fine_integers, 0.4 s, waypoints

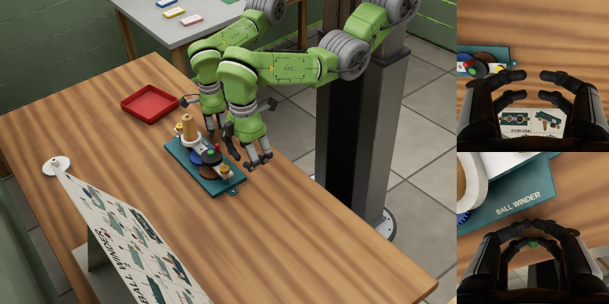R 376 -83 866, 0 0 -100, -35 -94 0, 0, tips 18 -9 144, 18 7 144, -18 15 146, -18 -15 146. L 458 203 999, 0 0 -100, -1 100 0, 18, tips 18 17 131, 18 -17 130, -18 -17 130, -18 17 130. Base. Camera 907 908 1780, -37 -65 -67, -82 57 -10
37621,-8316,86595,-30893,5648,76,0,1842,-887,14376,1842,688,14352,-1842,1479,14621,-1842,-1468,14621,45754,20342,99869,220,-31397,-4,1765,1806,1680,13066,1842,-1685,13006,-1842,-1663,13024,-1842,1662,13025,0,0,0

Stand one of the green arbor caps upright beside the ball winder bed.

37617,-8261,88433,-30891,5641,62,0,1842,-897,14379,1842,668,14349,-1842,560,14301,-1842,-598,14316,45732,20335,99884,221,-31402,-2,1746,1808,1666,13022,1842,-1713,13020,-1842,-1691,13038,-1842,1672,13026,9,-1,0
